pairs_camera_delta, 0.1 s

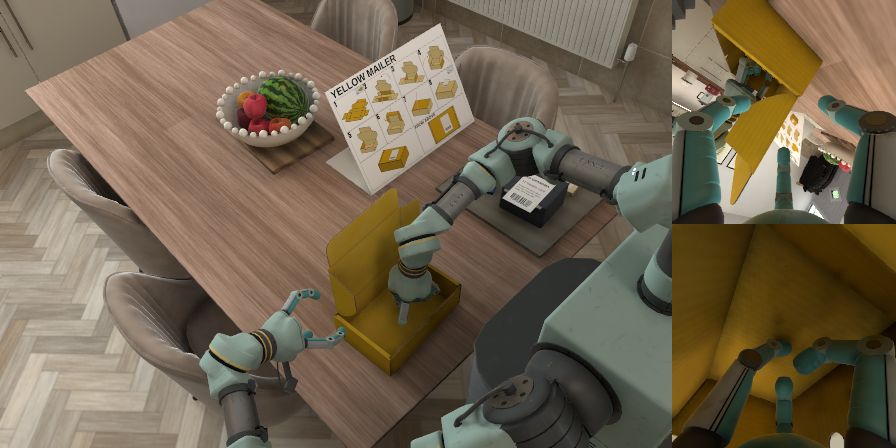R 155 189 1295, -1 67 75, 73 52 -45, 11, tips 0 2 144, 17 10 108, -16 10 108. L -32 194 1151, 63 -15 76, -52 65 56, 86, tips 0 51 146, 44 -25 147, -44 -26 147. Base. Camera 1127, -9 -65 -75

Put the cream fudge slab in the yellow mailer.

R: position x=+3 y=+7 z=+7 rotation rx=-0.2 ry=+0.2 rz=-0.2 grip=+17 thumb thumb_x=+0 thumb_y=-29 thumb_z=+12 index index_x=+0 index_y=+0 index_z=+0 middle middle_x=+0 middle_y=+0 middle_z=+0 | L: position x=+35 y=+37 z=+14 rotation rx=-10.4 ry=+1.8 rz=-12.0 grip=+3 thumb thumb_x=+0 thumb_y=+1 thumb_z=+0 index index_x=+1 index_y=-1 index_z=+0 middle middle_x=-1 middle_y=-1 middle_z=+0
